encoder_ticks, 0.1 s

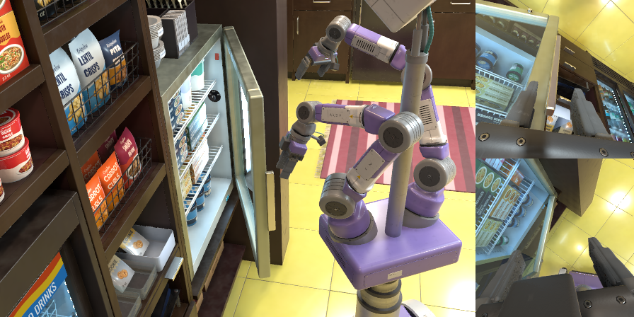R joints -33 29 18 58 -30 79 33, 476 85 652, 44 27 -86, 25 -95 -17, 94. L joints 53 -52 30 140 -14 63 57, 171 309 474, 6 40 -91, -99 14 0, 48. Torso joints 182. Camera -1139 789 1437, 81 -20 -55, -28 -96 -6
1670,2379,2254,2712,1707,2943,2424,94,2651,1459,2387,3636,1886,2761,2693,48,182

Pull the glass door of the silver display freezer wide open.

1670,2376,2248,2722,1711,2933,2424,94,2652,1459,2389,3643,1886,2755,2696,48,207
